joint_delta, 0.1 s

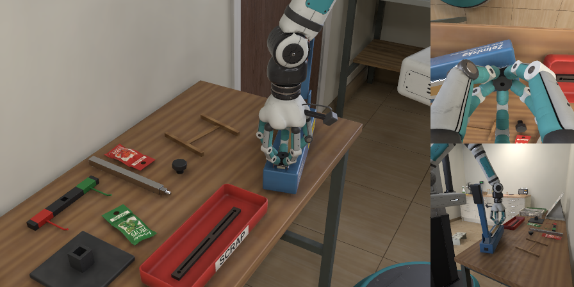R joints -58 35 118 0 27 2, 303 386 89, 0 0 -100, 55 83 0, 21, tips 0 -19 146, 18 -6 146, 11 15 146, -10 15 145, -17 -6 145. Torso joints 730. Base. Camera -346 1079 731, 66 -52 -54, -63 -78 -3

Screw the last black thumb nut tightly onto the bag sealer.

R500498501505500755485t500506497i491504495m494491494r503493496l508503496 B500500500
